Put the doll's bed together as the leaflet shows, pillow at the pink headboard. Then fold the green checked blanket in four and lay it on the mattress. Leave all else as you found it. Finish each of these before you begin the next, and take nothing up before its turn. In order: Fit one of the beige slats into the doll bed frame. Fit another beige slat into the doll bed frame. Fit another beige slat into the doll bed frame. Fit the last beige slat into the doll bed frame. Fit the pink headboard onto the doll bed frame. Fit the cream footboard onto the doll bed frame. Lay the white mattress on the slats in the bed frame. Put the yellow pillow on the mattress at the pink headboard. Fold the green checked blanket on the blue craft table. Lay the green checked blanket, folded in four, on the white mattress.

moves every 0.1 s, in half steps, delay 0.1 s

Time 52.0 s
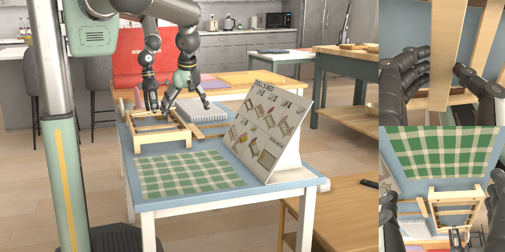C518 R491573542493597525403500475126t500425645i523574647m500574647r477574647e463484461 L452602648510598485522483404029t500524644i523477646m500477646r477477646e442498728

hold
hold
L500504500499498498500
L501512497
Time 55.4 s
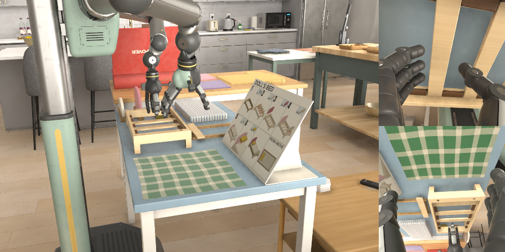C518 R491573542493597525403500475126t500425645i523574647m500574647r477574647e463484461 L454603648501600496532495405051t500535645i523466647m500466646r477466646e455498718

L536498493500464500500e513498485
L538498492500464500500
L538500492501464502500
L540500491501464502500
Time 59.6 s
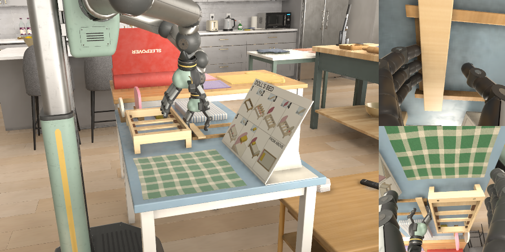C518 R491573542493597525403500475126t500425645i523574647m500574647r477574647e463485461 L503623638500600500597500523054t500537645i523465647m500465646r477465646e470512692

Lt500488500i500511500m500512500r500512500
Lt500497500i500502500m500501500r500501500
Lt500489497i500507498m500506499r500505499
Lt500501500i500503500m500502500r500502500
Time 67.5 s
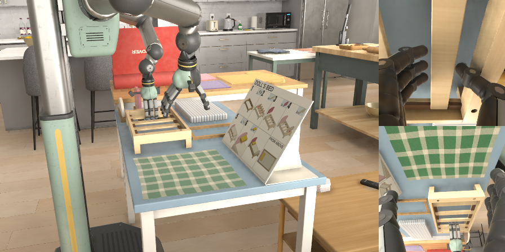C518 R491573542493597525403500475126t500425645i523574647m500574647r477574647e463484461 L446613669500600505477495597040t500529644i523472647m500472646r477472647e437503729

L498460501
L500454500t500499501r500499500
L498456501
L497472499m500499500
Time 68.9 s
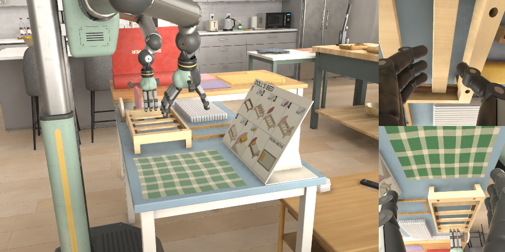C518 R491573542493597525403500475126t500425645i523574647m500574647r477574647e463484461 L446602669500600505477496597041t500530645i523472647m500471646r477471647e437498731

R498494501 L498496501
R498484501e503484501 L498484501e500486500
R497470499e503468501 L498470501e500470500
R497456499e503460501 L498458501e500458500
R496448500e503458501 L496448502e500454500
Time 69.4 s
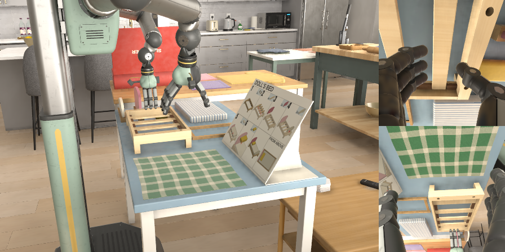C518 R491569542493597525403500475126t500425645i523574647m500574647r477574647e463481461 L446599669500600505477496597041t500530645i523472647m500471646r477471647e436494731

R496452502e503458501 L497450499e500456500
R498458501e505458502 L497458499e502460499
R498462501e505460502 L498464501e502462499
R500462500e503462501 L498464501e500464500
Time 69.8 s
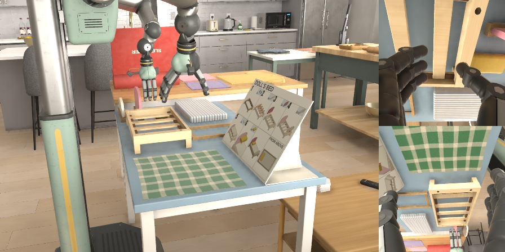C518 R490559542493597525403500475126t500425645i523574647m500574647r477574647e462472461 L446589669500600505477496597041t500530645i523472647m500471646r477471647e436485731

R498464501e503464501 L498464501e500464500
R496466502e503464501 L497464499e500466500
R496462502e503462501 L497464499e500464500
R497462499e503460501 L498464501e500462500
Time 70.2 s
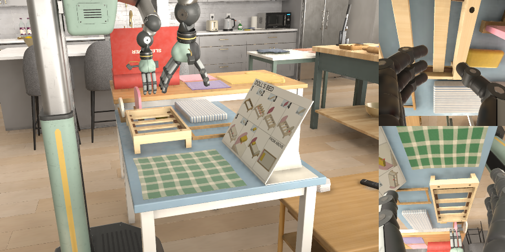C518 R491551542493597525403500475126t500425645i523574647m500574647r477574647e462464461 L446581669500600505477496597041t500530645i523472647m500471646r477471647e436477731

R497470499e505460502 L498470501e501466497
R498484501e505474502 L498484501e501480497
L498496501
hold
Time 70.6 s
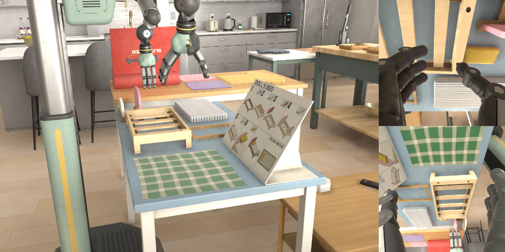C518 R491545542493597525403500475126t500425645i523574647m500574647r477574647e463457461 L446575669500600505477496597041t500530645i523472647m500471646r477471647e437470731

hold
hold
hold
B494501499
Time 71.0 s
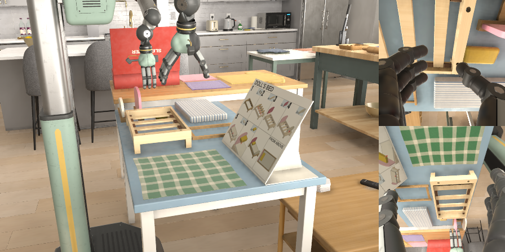C518 R491545542493597525403500475126t500425645i523574647m500574647r477574647e463457461 L446575669500600505477496597041t500530645i523472647m500471646r477471647e436470731

B481504495
B466507491
B456510489
B452510488
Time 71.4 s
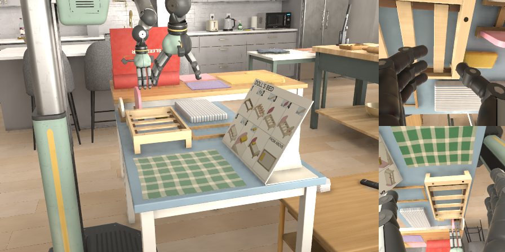C518 R477545539494597525403499477126t500425645i523574647m500574647r477574647e446457459 L435575667500600505479496598041t500530645i523472647m500471646r477471647e426470729

B458509489
B472506493
B488503497
hold
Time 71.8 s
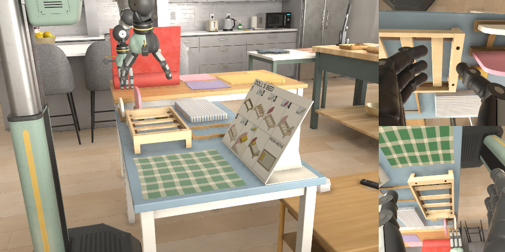C518 R459544536495597526402501480126t500425645i523574647m500574647r477574647e430457457 L421575665501600505482496598041t500530645i523472647m500471646r477471647e416470728

hold
hold
hold
hold
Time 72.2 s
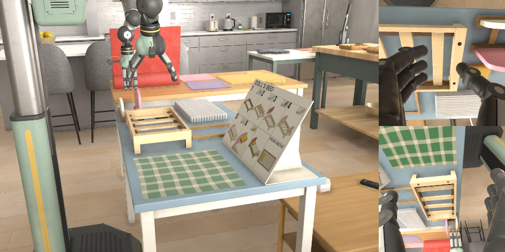C518 R463545537494597525402499479126t500425645i523574647m500574647r477574647e431457457 L424575665500600505482496598041t500530645i523472647m500471646r477471647e417470728

hold
hold
hold
hold
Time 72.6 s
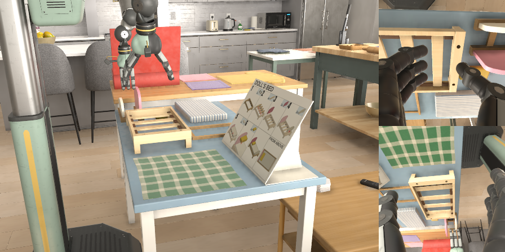C518 R462545537495597525402500480126t500425645i523574647m500574647r477574647e430457457 L423575665500600505482496598041t500530645i523472647m500471646r477471647e416470728

R496506521 L497500512500510500500t500498500i500502500m500501500r500502500
R489514546 L491500526500520500500i500501500r500501500
R488520568 L491502539500528500500t500491498i500504499m500504499r500505499
R491524580e593494553 L492504547500534500500t500499500i500501500m500502500r500502500
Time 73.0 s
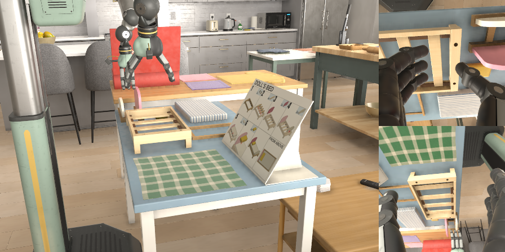C518 R461548543494597525402500480126t500425645i523574647m500574647r477574647e436455460 L423575668501600505492496600039t500529645i523473647m500472646r477473647e413469730

R493528584e598496564 L493504549500536500500t500494499i500503500m500503500r500503500
R493528584 L495504548498536501500t500502501i500500501m500500501r500499501e423500525
R492526582502498499500 L492502547500536500500r500499500
R489526579 L488504547500536500500i500499500
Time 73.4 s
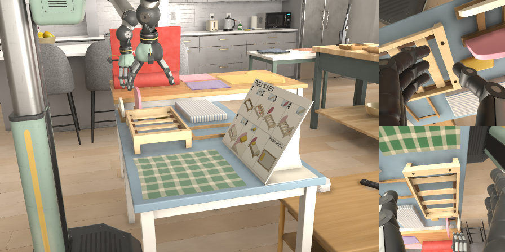C518 R460555563494597525402499479126t500425645i523574647m500574647r477574647e462455478 L421577680501600504522496597034t500526645i523474647m500474647r477474647e394468737

R491524580e573510588 L493500544500536500500
R491528580 L494502546500536500500
R491528580 L494502546500536500500
R492526578 L491504545501536502500
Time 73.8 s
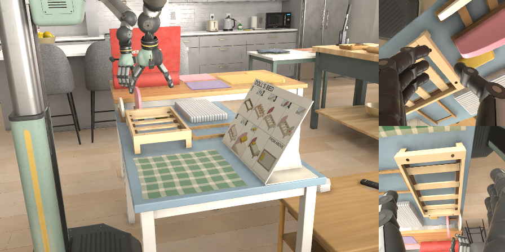C518 R459560579494597525402500479126t500425645i523574647m500574647r477574647e474457493 L420577689502600503545497589036t500527645i523474647m500474647r477474646e384466739

R493526579 L493504544501536502500
R490528578e533522595 L493502544500536500500
R491528580500498500500 L493502544500536500500
R492526578 L492502543500534500500
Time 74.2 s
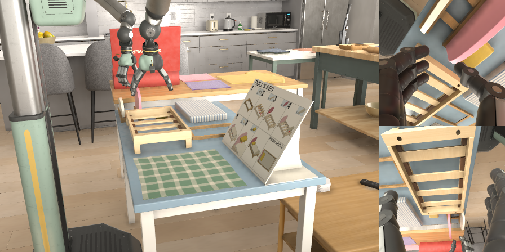C518 R458567597494597525402500478126t500425645i523574647m500574647r477574647e483463514 L419578700502600502567497574036t500527645i523474647m500474647r477474646e374464740

R492526578 L493502544500536500500
R492526578 L493502544500536500500
R492526578 L495502544500536500500
R492528578 L492502543500536500500
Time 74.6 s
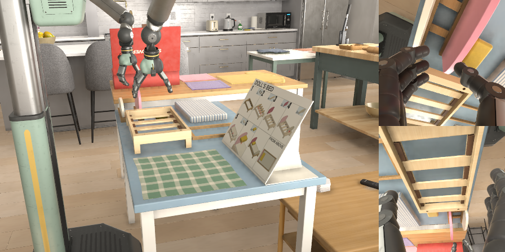C518 R456573615494597524403499478126t500425645i523574647m500574647r477574647e485469534 L418579710502600501585498553036t500527645i523474647m500474647r477474646e365463740

R493526575e492522578 L492502541501534502500
R494522570502498499500 L493500540503532501500
R493518555 L496500530502526499500
R494512537 L495500519500518500500
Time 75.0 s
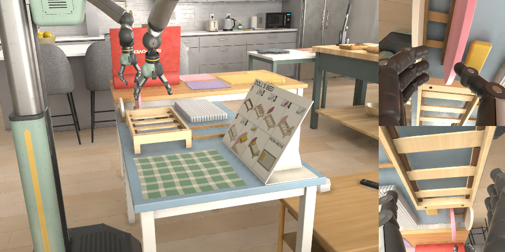C518 R455579632493597524403499477126t500425645i523574647m500574647r477574647e484474551 L417580719502600501595498530036t500527645i523474647m500474647r477474646e361462740

R496506517 L498498510
L500496500500502500500
hold
L498498496
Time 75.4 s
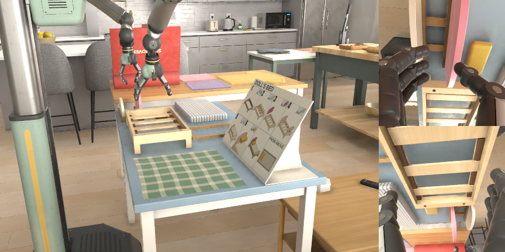C518 R455581636494597525403500477126t500425645i523574647m500574647r477574647e483477556 L417580722502600500597498524036t500527645i523474647m500474647r477474646e359462739

R499498498
hold
hold
hold
hold
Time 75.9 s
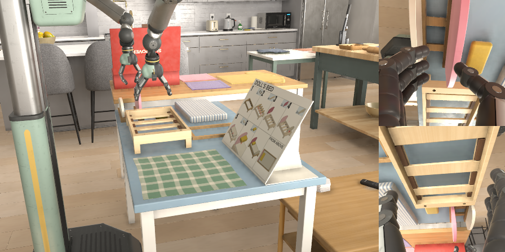C518 R455580636494597525403500477126t500425645i523574647m500574647r477574647e483476556 L417580722502600500597498524036t500527645i523474647m500474647r477474646e359462739

L519512505
L540526511
L535540511
L520548506
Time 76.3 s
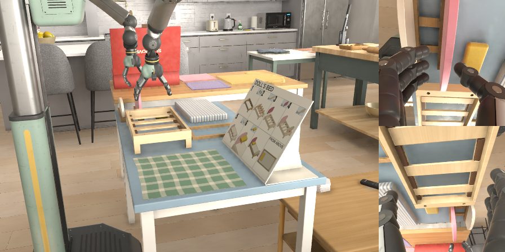C518 R455580636494597525403500477126t500425645i523574647m500574647r477574647e483476556 L423586723502600500597499524036t500527645i523474647m500474647r477474646e368464740

L505548502
L497542499
L497524497
hold
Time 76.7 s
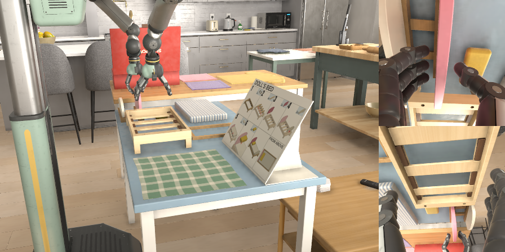C518 R455580636494597525403500477126t500425645i523574647m500574647r477574647e483476556 L424595724501600500597499525036t500527645i523474647m500474647r477474646e374467740

L499498498
L499498498
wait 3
L500496496
hold
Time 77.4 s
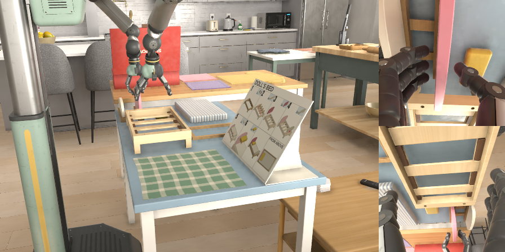C518 R455580636494597525403500477126t500425645i523574647m500574647r477574647e483476556 L424595724502600500597498524036t500527645i523474647m500474647r477474646e374467740

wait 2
Lt500496500i500504500m500504500r500503500
L497498499t500495500i500505500m500506500r500505500
Lt500495500i500505500
Lt500495500i500505500m500506500r500505500
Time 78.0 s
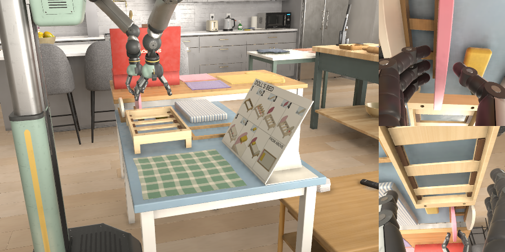C518 R455580636494597525403500477126t500425645i523574647m500574647r477574647e483476556 L424595724502600500597498524030t500525645i523477647m500477647r477476646e374467740

Lt500495500i500505500m500506500r500505500
Lt500495500i500505500m500506500r500505500
Lt500495500i500505500m500506500r500505500
Lt500495500i500505500m500506500r500505500
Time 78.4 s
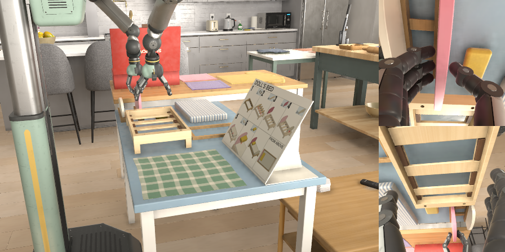C518 R455580636494597525403500477126t500425645i523574647m500574647r477574647e483476556 L424595724502600500597498524017t500519645i523483647m500484647r477483647e374467740

Lt500495500i500505500m500506500r500505500
Lt500499500i500505500m500501499r500505500
Lt500495498i500502499m500504498r500502499
Lt500485493i500506497m500509496r500506497
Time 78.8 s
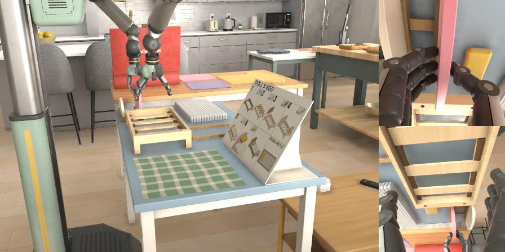C518 R455580636494597525403500477126t500425645i523574647m500574647r477574647e483476556 L424595724502600500597498525011t500516645i523487647m500487647r477487647e374467740

Lt500476488i500511495m500513495r500510495
Lt500474486i500513494m500515494r500512495
L499484498
L499460498m500516494r500512495
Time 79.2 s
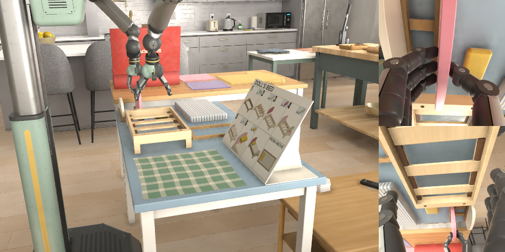C518 R455580636494597525403500477126t500425645i523574647m500574647r477574647e483476556 L424595724501600500597499524008t500514644i523488646m500488647r477488646e374467740

L500438496
L499422494
L502426488500508500500
L506444480500520500500
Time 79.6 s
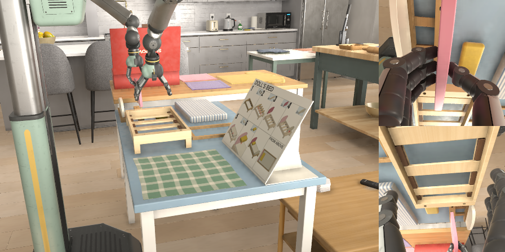C518 R455580636494597525403500477126t500425645i523574647m500574647r477574647e483476556 L425580723502600500597498522008t500514644i523488646m500488647r477488646e366463740

L512460473501530502500
L516468467501536502500
L516474462500538500500
L516478462500538500500
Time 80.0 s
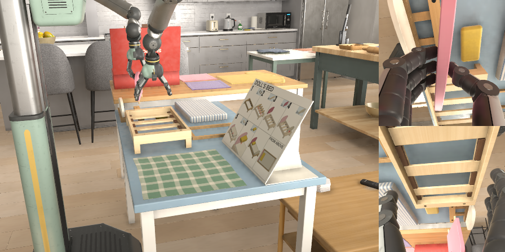C518 R455581636494597525403500477126t500425645i523574647m500574647r477574647e483476556 L428573717502600500600498497008t500514644i523488646m500488647r477488646e368462740

L515484463500538500500
L515488463500538500500
L513492466501538502500e539498500
L513494466501538502500e539494500
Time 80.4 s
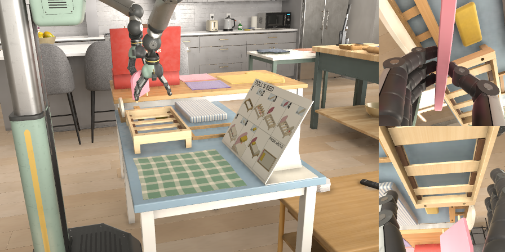C518 R455580636494597525403500477126t500425645i523574647m500574647r477574647e483476556 L431571709501600500595499468008t500514644i523488646m500488647r477488646e374462740

L517494464500538500500
L515496463500538500500
L515494463500538500500
L515494463500538500500
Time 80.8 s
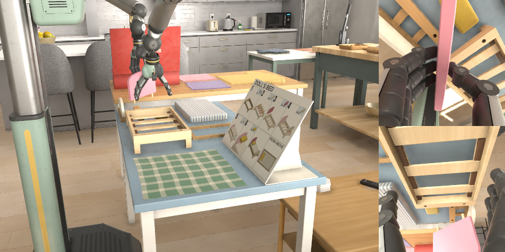C518 R455581636494597525403500477126t500425645i523574647m500574647r477574647e482476556 L434570703501600500583499445008t500513644i523488646m500488647r477488646e380462740

L515494463500538500500
L515494463500538500500
L515494465500536500500
L515496465502536499500
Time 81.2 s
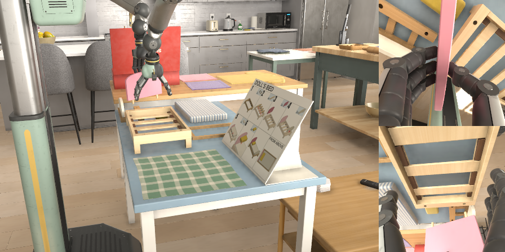C518 R455580636494597525403500477126t500425645i523574647m500574647r477574647e482476556 L438570695500600499564499423008t500513644i523488646m500488647r477488646e388463739

L513496464502538499500e545496489
L513496466500538500500
L513496470500536500500
L510498474500536500500
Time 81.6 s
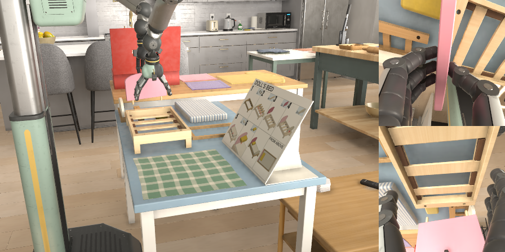C518 R455580636494597525403500477126t500425645i523574647m500574647r477574647e483477556 L441569688500600500540499408008t500513644i523488646m500488647r477488646e397462737

L507506477500528500500
L506520480500516500500
L504522485
hold
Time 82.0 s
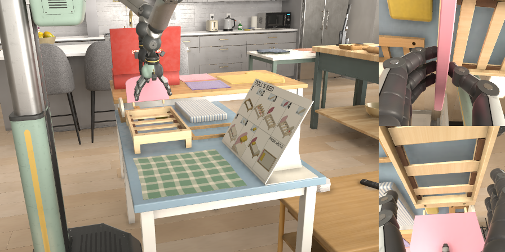C518 R455580636494597525403500477126t500425645i523574647m500574647r477574647e483476556 L443573684500600500523500403008t500513644i523488646m500488647r477488646e403464735

hold
hold
hold
Li500514494m500517492r500513494
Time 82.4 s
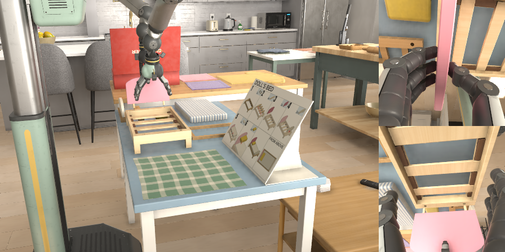C518 R455580636494597525403500477126t500425645i523574647m500574647r477574647e483476556 L444573684500600499523499403008t500513644i523488646m500488647r477488646e404465734

L496500502
L494502507
L492506508
L495510504
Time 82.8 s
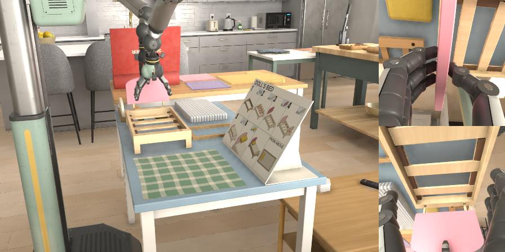C518 R455580636494597525403500477126t500425645i523574647m500574647r477574647e483477556 L443574685500600499523499403008t500514644i523488646m500488647r477488646e403465735

L497508499
L498502496502498499500
hold
L498496496500500500500
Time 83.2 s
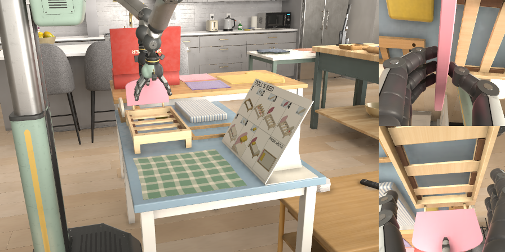C518 R455580636494597525403500477126t500425645i523574647m500574647r477574647e483476556 L443576685500600500524500403008t500514644i523488646m500488647r477488646e403466735

hold
hold
L501496497501500502500
L503496497
L503496497499500503500
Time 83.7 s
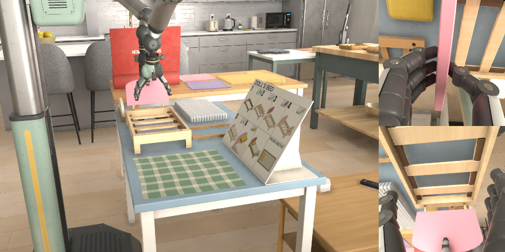C518 R455580636494597525403500477126t500425645i523574647m500574647r477574647e483476556 L443576685499600500524500403008t500514644i523488646m500488647r477488646e403466735

hold
L498498496500500500500t500477488
hold
hold
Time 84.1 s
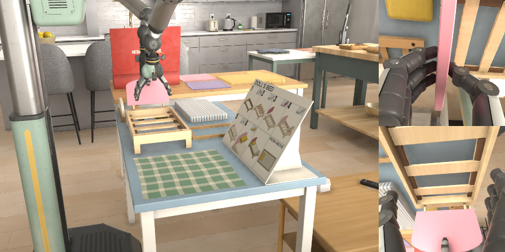C518 R455580636494597525403500477126t500425645i523574647m500574647r477574647e483476556 L443576685499600499524500403008t500514644i523488646m500488647r477488646e404466734

L499498498
L499502498
L499504498
L499506498
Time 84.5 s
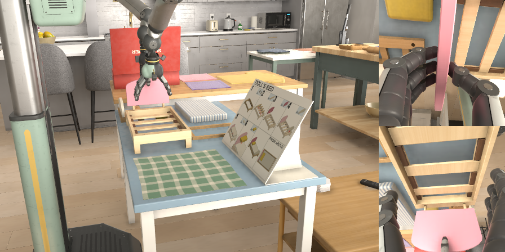C518 R455580636494597525403500477126t500425645i523574647m500574647r477574647e483476556 L444577685499600499524500403008t500514644i523488646m500488647r477488646e404466734

L499510498
L497516497
L497520497
L499522498
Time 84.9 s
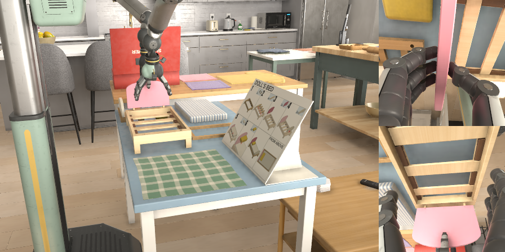C518 R455580636494597525403500477126t500425645i523574647m500574647r477574647e483476556 L443581685498600499524500403008t500514644i523488646m500488647r477488646e405468733

L499514498
hold
hold
hold
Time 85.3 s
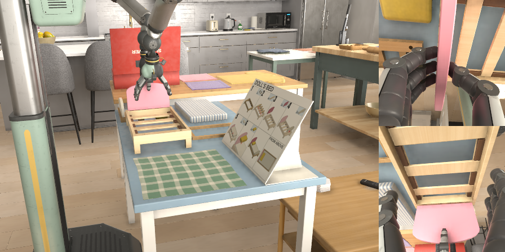C518 R455580636494597525403500477126t500425645i523574647m500574647r477574647e482477556 L444582685499600499524500403008t500514644i523488646m500488647r477488646e406469733

R503498486 Lt500482492i500510496m500513495r500510496
R506498469 L498502501t500494498i500504499m500504499r500503499
R509498457 Lt500501500i500499500m500499500r500499500
R511498450 L499498498
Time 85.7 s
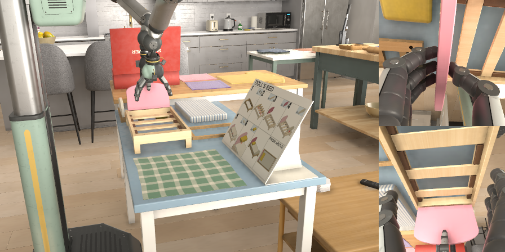C518 R456580630494597525403500477126t500425645i523574647m500574647r477574647e484476551 L444582685499600499524500403010t500515644i523487646m500487647r477487646e405469733

R513498444 L499488498i500499500m500499500r500499500
R511500441e505488447 L497474499t500500499i500499500r500499500
R512500438e505484446 L497454499t500502500i500497500m500497500r500497500
R512498438 L497442497500498500500t500507500i500493500m500491499r500494500
